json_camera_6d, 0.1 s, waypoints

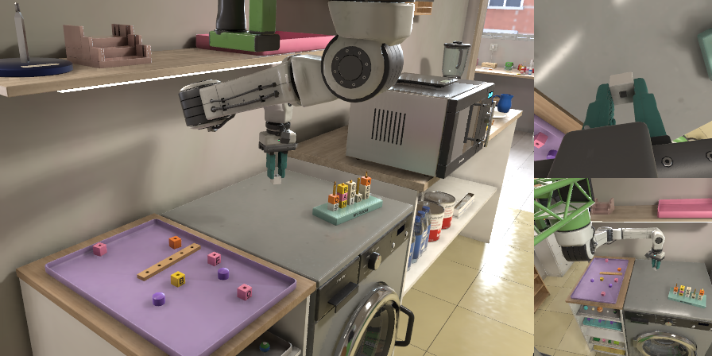R 26 -14 1370, -3 94 35, 92 -11 37, 23. Base. Camera 624, 3 -93 -35
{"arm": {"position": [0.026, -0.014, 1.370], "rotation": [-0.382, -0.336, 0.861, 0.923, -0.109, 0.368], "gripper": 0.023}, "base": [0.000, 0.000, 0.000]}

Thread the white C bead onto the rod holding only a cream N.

{"arm": {"position": [0.048, -0.019, 1.377], "rotation": [-0.288, -0.348, 0.892, 0.957, -0.078, 0.279], "gripper": 0.014}, "base": [0.000, 0.000, 0.000]}
